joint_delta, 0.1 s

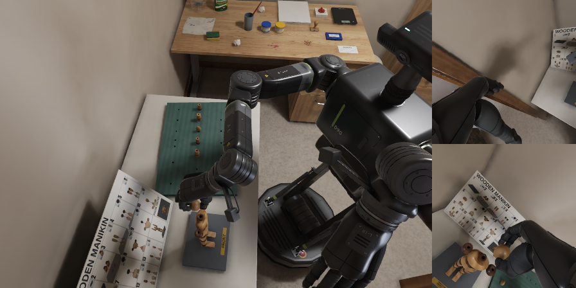R joints 98 4 -83 66 55 -94 78, 603 -1 332, 3 -4 -100, 93 -35 4, 24, tips 14 27 124, 24 65 125, 6 66 125, -10 43 56, -22 42 51. L joints 125 47 -79 99 81 -115 74, 434 266 526, 0 0 -100, -87 -50 0, 96, tips 15 12 123, 21 -106 124, 4 -106 125, -13 -107 122, -28 -104 102. Torso joints 384. Base. Camera 649 271 1050, -22 -51 -83, -91 41 -1

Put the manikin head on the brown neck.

R502467504474497495505485t501515496i499493498m501494498r500500500l500500500 L500498500499500500501500 B500500500
